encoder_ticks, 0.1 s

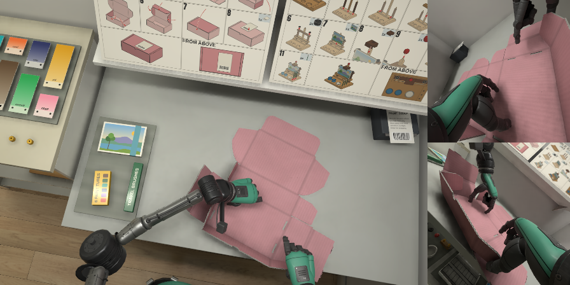R joints 16 62 -31 129 29 -38 30, 471 -149 846, 32 18 -93, 81 46 36, 50, tips 15 2 125, 15 91 126, 6 44 74, -9 40 66, -21 39 59. L joints 57 24 -51 82 63 -64 -20, 570 25 816, 0 -1 -100, -51 86 -1, 47, tips 15 -3 124, 15 -87 125, 7 -43 74, -10 -40 66, -21 -39 60. Torso joints 226. Base. Camera 369 44 2018, 27 12 -95, 40 -92 0
2227,2754,1698,3513,2382,1621,2393,50,15,2,125,15,91,126,6,44,74,-9,40,66,-21,39,59,2694,2326,1464,2980,2761,1316,1816,47,15,-3,124,15,-87,125,7,-43,74,-10,-40,66,-21,-39,60,226,0,0,2048

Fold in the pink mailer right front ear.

2416,2716,1593,3431,2596,1574,2209,49,15,3,125,15,91,126,6,44,74,-9,40,66,-21,39,59,2686,2324,1461,2968,2761,1325,1806,46,15,-5,124,15,-90,125,7,-43,74,-10,-40,66,-21,-39,60,226,0,0,2048
